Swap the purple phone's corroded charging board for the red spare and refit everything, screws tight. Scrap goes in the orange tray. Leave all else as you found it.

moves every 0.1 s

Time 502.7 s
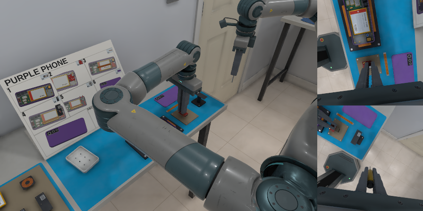C541 R578639461500600500541500591014e659579483 L522666430500600500434500575008e468605365

L464495460500497500500
L463499458500497499500
L471506466
L480511476
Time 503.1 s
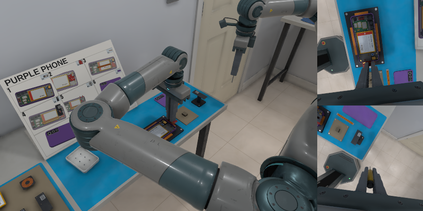C541 R578639461500600500541500591014e659579483 L510666417500600501431500573008e458606349

L490510488
hold
L500501498
hold
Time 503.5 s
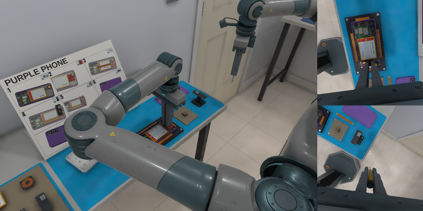C541 R578639461500600500541500591014e660579483 L507669414500600500431500573008e457608346

hold
L501500499
L501501499
L501502499
L500502498
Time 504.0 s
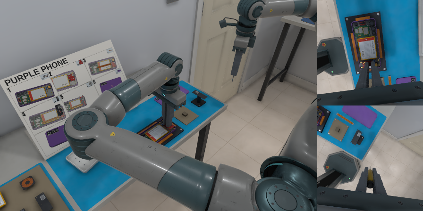C541 R578639461500600500541500591014e660579483 L507669414500600500431500573008e457608346

L500502498
hold
L500501499
hold
